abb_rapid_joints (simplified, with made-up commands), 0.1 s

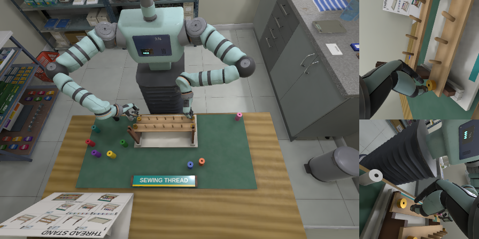R joints 73 60 -81 104 151 -73 -96, 378 -112 135, 15 35 -93, -87 49 5, 1, tips 13 30 105, 14 50 105, 6 37 63. L joints 72 61 -91 139 63 -113 116, 375 200 114, 10 41 -91, -97 25 0, 2, tips 12 -29 105, 13 -49 105, 5 -36 63. Torso joints 327. Base. Camera 830 178 913, -48 -5 -88, -1 100 -5
T_ROB_R: MoveAbsJ [73.2,60.3,-80.9,103.8,150.9,-73.0,-96.4], v10, fine, tool0;
T_ROB_R: g_MoveTo 1.0;
T_ROB_R: Set_thumb [12.9,29.6,104.7];
T_ROB_R: Set_index [13.6,49.6,105.5];
T_ROB_R: Set_middle [5.5,36.7,62.7];
T_ROB_L: MoveAbsJ [71.6,60.7,-91.4,139.3,63.1,-113.0,115.8], v10, fine, tool0;
T_ROB_L: g_MoveTo 1.7;
T_ROB_L: Set_thumb [12.3,-28.6,104.7];
T_ROB_L: Set_index [13.2,-49.3,105.2];
T_ROB_L: Set_middle [5.5,-36.4,62.8];
Set_torso [327.0];
Set_base [0.0,0.0,0.0];

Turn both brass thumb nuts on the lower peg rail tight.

T_ROB_R: MoveAbsJ [72.7,57.0,-80.3,101.4,151.0,-79.5,-102.1], v150, fine, tool0;
T_ROB_R: g_MoveTo 1.5;
T_ROB_R: Set_thumb [13.0,29.0,104.8];
T_ROB_R: Set_index [13.6,50.0,105.6];
T_ROB_R: Set_middle [5.5,37.1,62.8];
T_ROB_L: MoveAbsJ [71.7,60.8,-91.4,139.3,63.1,-113.0,115.6], v10, fine, tool0;
T_ROB_L: g_MoveTo 1.8;
T_ROB_L: Set_thumb [12.1,-28.5,104.2];
T_ROB_L: Set_index [13.0,-49.7,105.2];
Set_base [0.0,0.1,0.0];
